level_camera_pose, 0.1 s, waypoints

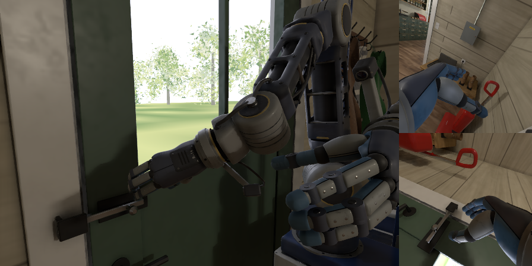R -80 160 412, -51 59 63, -78 0 -62, 52, tips 12 7 105, 18 72 105, 3 71 105, -11 72 102. L 82 78 217, -94 29 17, 16 -6 99, 81, tips 13 10 103, 18 -89 104, 3 -89 105, -11 -90 102. Camera 1341, 0 15 99, 100 1 0
R480540353449559563422500438052t500500500i500500500m500500500r500500500 L521519304406529517516494599081t500500500i500500500m500500500r500500500

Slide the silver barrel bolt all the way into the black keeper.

done
